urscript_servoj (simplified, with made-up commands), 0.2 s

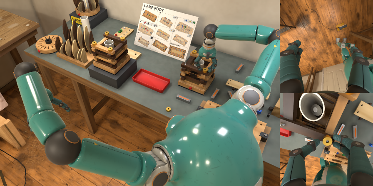R joints 122 95 -108 111 109 -82 166, 402 -373 186, -1 0 -100, -66 -75 1, 34, tips 0 -26 146, 12 25 147, -12 25 147. L joints -6 137 20 77 135 -95 94, 401 457 358, 0 -1 -100, 0 -100 1, 126, tips 0 75 145, 12 -74 147, -12 -74 147. Torso joints 471. Base. Camera -316 449 1112, 60 -34 -73, -53 -84 -5
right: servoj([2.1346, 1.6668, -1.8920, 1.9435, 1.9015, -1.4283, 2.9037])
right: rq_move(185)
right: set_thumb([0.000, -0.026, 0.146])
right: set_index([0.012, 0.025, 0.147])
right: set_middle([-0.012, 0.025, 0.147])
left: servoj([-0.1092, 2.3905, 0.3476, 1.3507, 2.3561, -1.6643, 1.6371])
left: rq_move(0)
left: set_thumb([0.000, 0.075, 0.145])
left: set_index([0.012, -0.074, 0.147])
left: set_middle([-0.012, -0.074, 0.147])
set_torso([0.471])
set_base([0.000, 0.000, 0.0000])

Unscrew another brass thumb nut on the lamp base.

right: servoj([2.1302, 1.6720, -1.8922, 1.9454, 1.9026, -1.4184, 2.9080])
right: rq_move(234)
right: set_thumb([0.000, -0.013, 0.146])
right: set_index([0.012, 0.014, 0.146])
right: set_middle([-0.012, 0.014, 0.147])
set_base([0.000, 0.000, -0.0002])
